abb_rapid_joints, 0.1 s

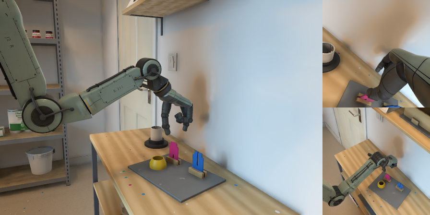R joints 11 10 108 4 -78 -6, 631 -73 947, 4 -1 -100, 100 -8 4, 37, tips 19 17 149, 20 94 150, 8 52 90, -13 49 80. Torso joints 730. Camera 67 -763 1201, 57 80 -19, 82 -58 1
MoveAbsJ [10.9,9.6,107.7,3.7,-78.3,-5.7], vmax, fine, tool0;
g_MoveTo 37.4;
Set_thumb [19.3,16.8,148.8];
Set_index [19.8,94.2,149.9];
Set_middle [7.9,52.3,90.1];
Set_ring [-13.1,48.8,79.8];
Set_torso [730.0];

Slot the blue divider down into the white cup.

MoveAbsJ [18.4,9.8,107.0,9.3,-78.0,-13.5], vmax, fine, tool0;
g_MoveTo 24.4;
Set_thumb [19.3,25.8,148.8];
Set_index [19.8,83.2,149.9];
Set_middle [7.8,52.0,90.3];
Set_ring [-13.1,48.8,79.6];
